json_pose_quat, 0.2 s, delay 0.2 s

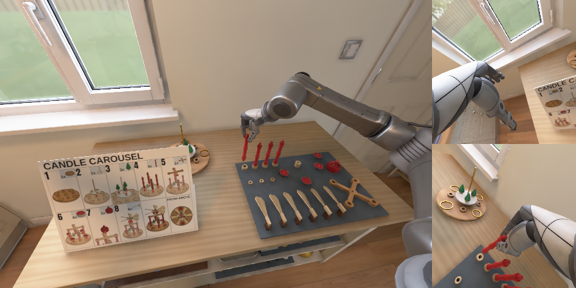R 624 -220 977, 4 2 -100, 94 34 4, 5, tips 16 35 134, 17 64 136, 7 47 71, -11 45 62. L 455 481 1227, 0 -1 -100, -97 -26 0, 104, tips 9 10 133, 25 -112 135, 6 -113 135, -11 -113 131. Base. Camera 137 -14 1388, 74 -12 -66, -16 -99 0
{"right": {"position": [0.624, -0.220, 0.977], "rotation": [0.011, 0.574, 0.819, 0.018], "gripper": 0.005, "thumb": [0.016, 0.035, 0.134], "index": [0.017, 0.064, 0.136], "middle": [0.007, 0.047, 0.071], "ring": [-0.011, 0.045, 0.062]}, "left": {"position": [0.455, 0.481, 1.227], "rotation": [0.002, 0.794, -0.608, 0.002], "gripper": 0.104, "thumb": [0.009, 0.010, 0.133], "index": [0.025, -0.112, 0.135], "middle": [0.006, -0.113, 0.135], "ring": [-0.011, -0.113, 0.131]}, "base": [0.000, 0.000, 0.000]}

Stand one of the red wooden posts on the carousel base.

{"right": {"position": [0.665, -0.160, 1.007], "rotation": [0.011, 0.573, 0.819, 0.017], "gripper": 0.000, "thumb": [0.017, 0.046, 0.131], "index": [0.018, 0.053, 0.132], "middle": [0.007, 0.048, 0.068], "ring": [-0.011, 0.046, 0.060]}, "left": {"rotation": [0.002, 0.794, -0.608, 0.003]}}
